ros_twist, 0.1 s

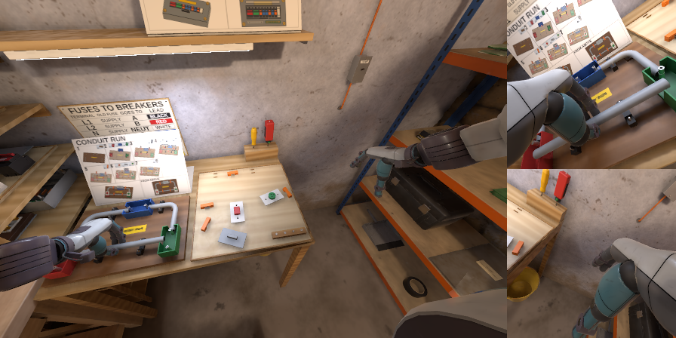R 501 -481 1064, 0 0 -100, 100 0 0, 119, tips 21 -14 152, 30 130 154, 6 130 155. L 430 429 928, 0 0 -100, -100 -7 0, 13, tips 21 -38 153, 34 -72 155, 9 -72 154. Base. Head -8 45. Camera 140 -11 1526, 70 -10 -71, -14 -99 0

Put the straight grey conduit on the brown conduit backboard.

right_twist: {linear: {x: 0.000, y: 0.000, z: 0.000}, angular: {x: 0.00, y: 0.00, z: 0.00}}
right_gripper: {position: 0.119}
right_thumb: {thumb_x: 0.000, thumb_y: 0.000, thumb_z: 0.000}
right_index: {index_x: 0.000, index_y: 0.000, index_z: 0.000}
right_middle: {middle_x: 0.000, middle_y: 0.000, middle_z: 0.000}
left_twist: {linear: {x: -0.001, y: -0.001, z: -0.019}, angular: {x: 0.00, y: 0.00, z: 0.00}}
left_gripper: {position: 0.000}
left_thumb: {thumb_x: 0.000, thumb_y: 0.000, thumb_z: 0.000}
left_index: {index_x: 0.000, index_y: 0.000, index_z: 0.000}
left_middle: {middle_x: 0.000, middle_y: 0.000, middle_z: 0.000}
cmd_vel: {linear: {x: 0.000, y: 0.000}, angular: {z: 0.00}}
head: {pan: 0.00, tilt: 0.00}
